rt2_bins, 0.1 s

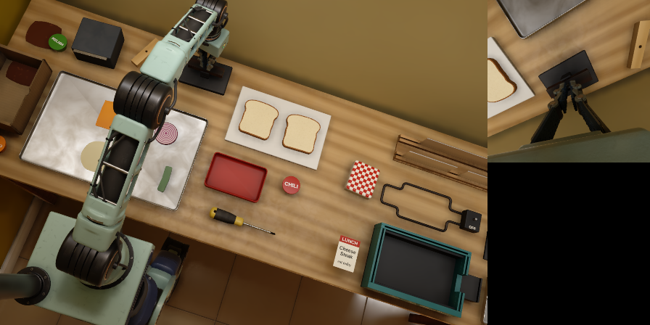R 658 -65 85, 0 0 -100, 21 98 0, 9. Base. Camera 42 -223 1327, 27 -3 -96, 29 -95 11

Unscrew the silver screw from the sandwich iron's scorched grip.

0 128 128 128 128 128 171 255 128 128 128
